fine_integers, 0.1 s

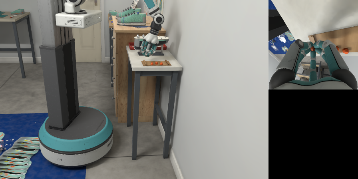R 549 72 879, -26 -9 -96, 60 -79 -8, 13, tips 0 -15 146, 13 -4 145, 8 11 145, -9 13 146, -14 -5 146. Camera 830 -1531 1379, -20 88 -43, 97 23 3
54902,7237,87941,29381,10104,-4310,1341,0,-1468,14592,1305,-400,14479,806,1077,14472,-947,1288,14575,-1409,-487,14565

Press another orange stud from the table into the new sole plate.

54632,7136,86675,29326,10082,-4735,0,0,-550,14086,264,-426,13930,5,665,14059,-196,-74,13675,-109,-69,13763
